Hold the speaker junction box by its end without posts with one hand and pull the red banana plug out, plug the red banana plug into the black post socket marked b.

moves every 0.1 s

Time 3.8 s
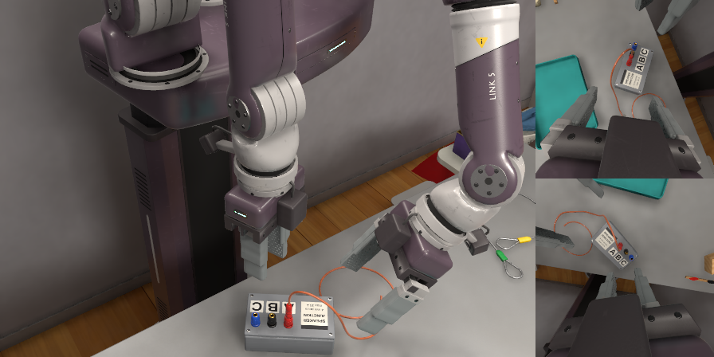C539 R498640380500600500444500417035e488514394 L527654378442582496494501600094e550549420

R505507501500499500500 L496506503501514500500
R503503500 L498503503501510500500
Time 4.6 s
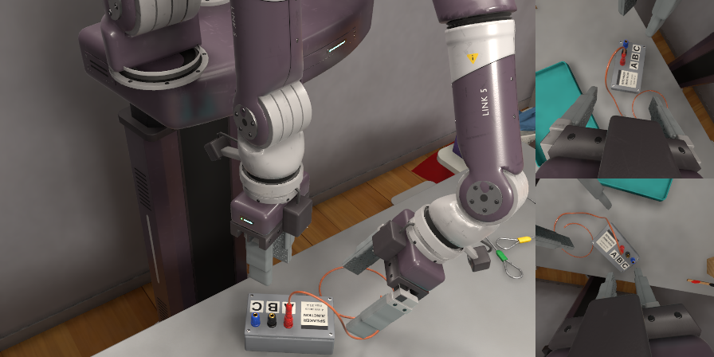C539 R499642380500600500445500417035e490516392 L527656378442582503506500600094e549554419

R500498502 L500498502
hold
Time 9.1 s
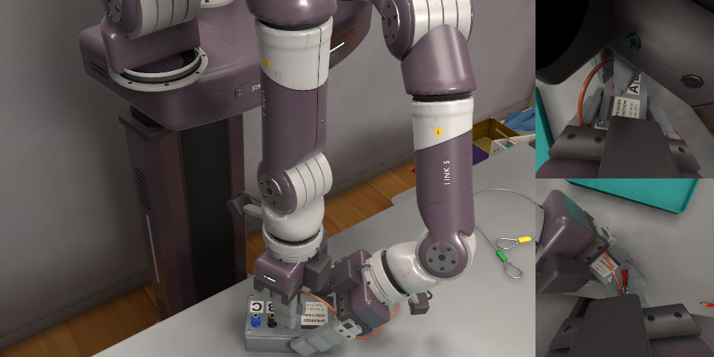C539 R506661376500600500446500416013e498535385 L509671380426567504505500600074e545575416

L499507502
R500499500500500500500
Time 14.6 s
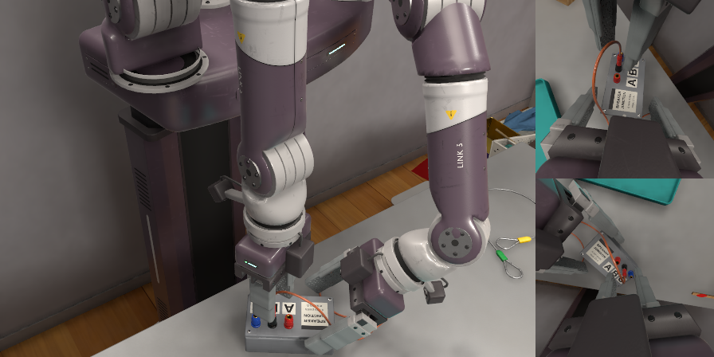C539 R500652376500600500446500416035e491526388 L516665380431572504506501600094e547566417

R487452510 L533460500500500491500
R484455512 L531460500500500491500
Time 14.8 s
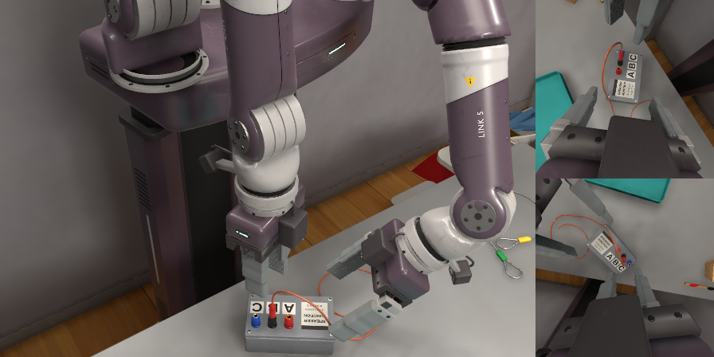C539 R497642378500600500446500416035e486517394 L523657380435576503506500600094e550557418

R484465511e479471523 L524466500500501492500
R488475508e486480516 L517475500500501494500
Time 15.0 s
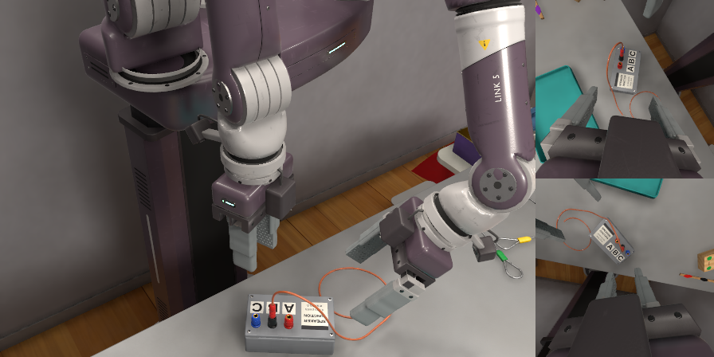C539 R494634380500600499446500416035e481510400 L528649379440580503506500600094e551550420

R493487505 L510487500500500496500
hold
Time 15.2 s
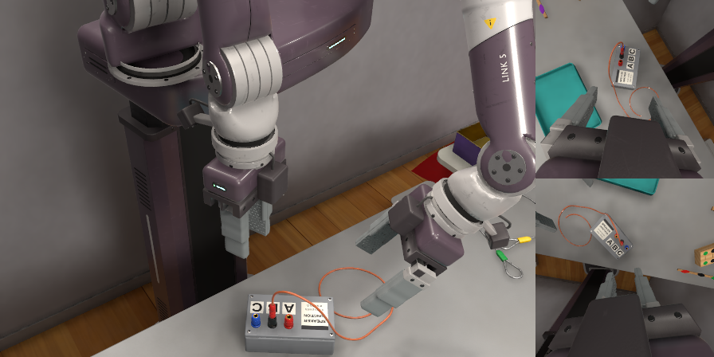C539 R492631381500600500446500416035e479508402 L531646379442582503506500600094e551546421

hold
hold
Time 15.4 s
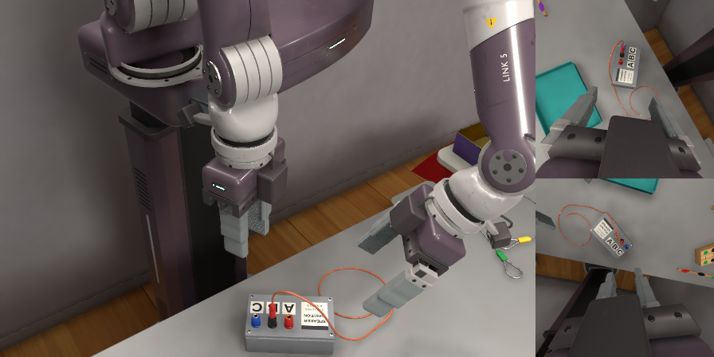C539 R492631381500600500446500416035e479508402 L531646379442582503506500600094e551546421

L499499502
hold
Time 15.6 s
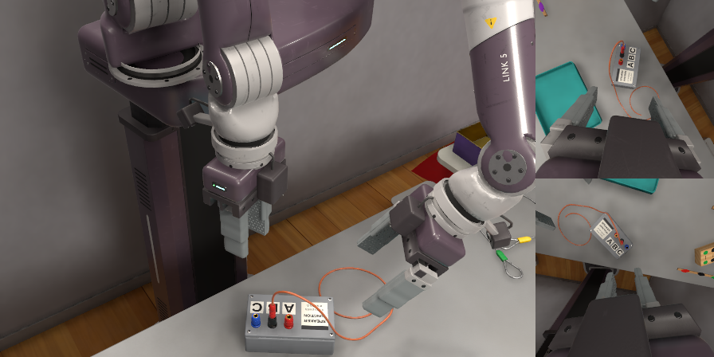C539 R492631381500600500446500416035e479508402 L531646379443582503506500600094e551546421

R500499502
R500499502 L500499502
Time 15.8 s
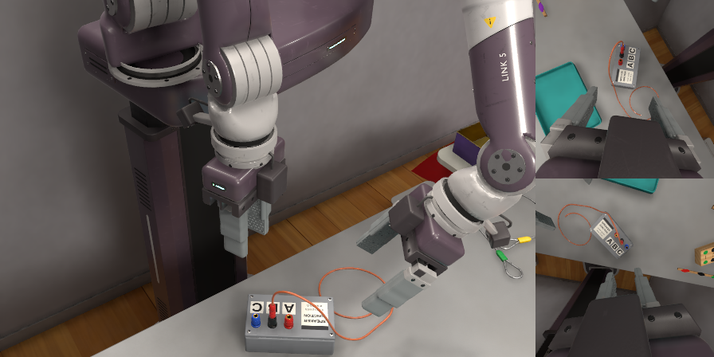C539 R492631381500600500446500416035e479508402 L531646379443582503506500600094e551546421

R500499502
hold
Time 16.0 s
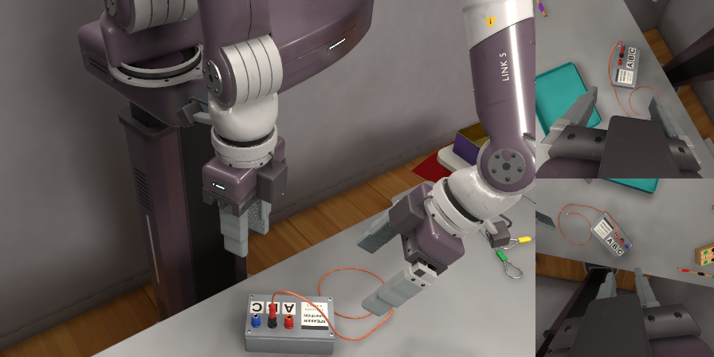C539 R492631381500600500446500416035e479508402 L531646379443582503506500600094e551546421

hold
hold
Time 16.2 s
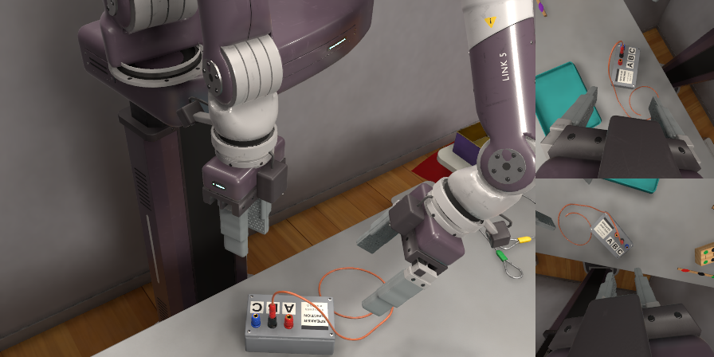C539 R492631381500600500446500416035e479508402 L531646379443582503506500600094e551546421

hold
hold
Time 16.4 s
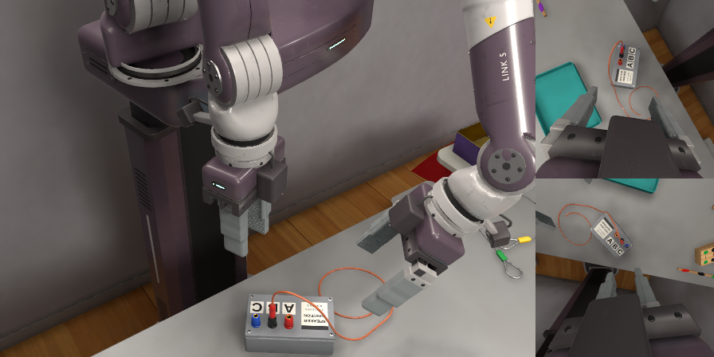C539 R492631381500600500446500416035e479508402 L531646379443582503506500600094e551546421

done
